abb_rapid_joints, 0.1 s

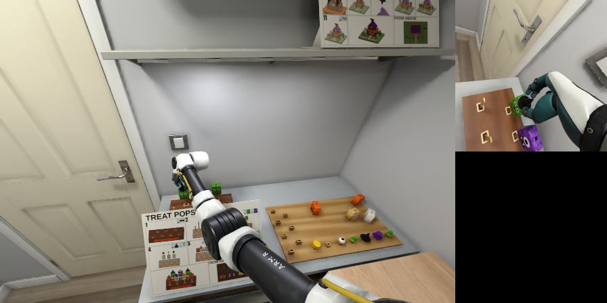R joints 55 -10 44 12 -62 -26, 703 -70 181, 6 4 -100, 86 51 7, 29, tips 15 22 125, 24 66 126, 7 66 125, -10 41 62, -22 40 56. Torso joints 456. Base. Head -23 33. Camera 75 -38 759, 77 -33 -55, -40 -92 0
MoveAbsJ [55.2,-9.9,44.0,11.5,-61.9,-26.3], vmax, fine, tool0;
g_MoveTo 28.9;
Set_thumb [15.2,22.3,124.6];
Set_index [24.1,66.1,126.1];
Set_middle [6.6,66.3,125.2];
Set_ring [-10.1,41.2,61.9];
Set_little [-21.6,40.5,56.0];
Set_torso [455.8];
Set_base [0.0,0.0,0.0];
Set_head [-23.4,32.9];

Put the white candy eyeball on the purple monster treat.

g_MoveTo 39.1;
Set_thumb [15.2,19.7,124.8];
Set_index [23.2,73.5,125.2];
Set_middle [6.6,73.7,125.1];
Set_ring [-10.1,40.2,64.9];
Set_little [-21.6,40.5,58.0];
Set_base [0.0,0.2,0.0];
